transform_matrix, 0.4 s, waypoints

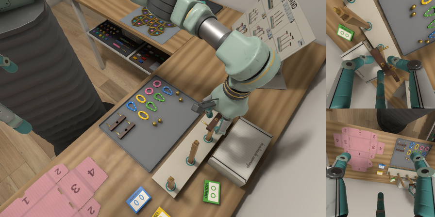R 453 23 436, 0 0 -100, 0 100 0, 142, tips 0 -82 147, 71 41 147, -71 41 147. L 585 448 180, -4 -4 -100, -94 -33 5, 37, tips 0 27 146, 23 -13 146, -23 -14 147. Base. Camera 742 191 690, -46 23 -86, 50 87 -3
right matrix: -1.000 0.000 -0.002 0.453 0.000 1.000 -0.002 0.023 0.002 -0.002 -1.000 0.436; gripper: 0.142; thumb: 0.000 -0.082 0.147; index: 0.071 0.041 0.147; middle: -0.071 0.041 0.147
left matrix: 0.334 -0.942 -0.036 0.585 -0.942 -0.333 -0.039 0.448 0.024 0.047 -0.999 0.180; gripper: 0.037; thumb: 0.000 0.027 0.146; index: 0.023 -0.013 0.146; middle: -0.023 -0.014 0.147
base: 0.000 0.000 0.000

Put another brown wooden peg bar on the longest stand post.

right matrix: -1.000 0.000 -0.001 0.452 0.000 1.000 -0.001 0.023 0.001 -0.001 -1.000 0.436
left matrix: 0.334 -0.942 -0.036 0.572 -0.942 -0.333 -0.039 0.427 0.024 0.047 -0.999 0.216; gripper: 0.000; thumb: 0.000 0.007 0.138; index: 0.000 0.000 0.134; middle: 0.001 0.001 0.134
